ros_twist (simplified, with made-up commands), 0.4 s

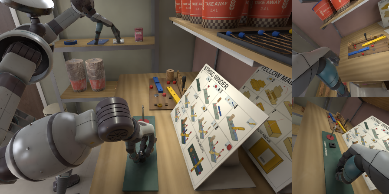R 424 -714 944, 0 0 -100, 87 50 0, 22, tips 22 35 154, 30 77 154, 6 77 154. L 509 15 1203, 0 0 -100, -100 0 0, 119, tips 21 14 152, 30 -130 154, 6 -130 154. Camera 270 -1134 1406, 35 81 -47, 91 -41 -2

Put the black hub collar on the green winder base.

right_twist: {linear: {x: 0.001, y: 0.000, z: -0.025}, angular: {x: 0.00, y: 0.00, z: 0.00}}
right_gripper: {position: 0.007}
right_thumb: {thumb_x: 0.000, thumb_y: 0.000, thumb_z: 0.000}
right_index: {index_x: 0.000, index_y: 0.000, index_z: 0.000}
right_middle: {middle_x: 0.000, middle_y: 0.000, middle_z: 0.000}
left_twist: {linear: {x: 0.000, y: 0.000, z: 0.000}, angular: {x: 0.00, y: 0.00, z: 0.00}}
left_gripper: {position: 0.119}
left_thumb: {thumb_x: 0.000, thumb_y: 0.000, thumb_z: 0.000}
left_index: {index_x: 0.000, index_y: 0.000, index_z: 0.000}
left_middle: {middle_x: 0.000, middle_y: 0.000, middle_z: 0.000}
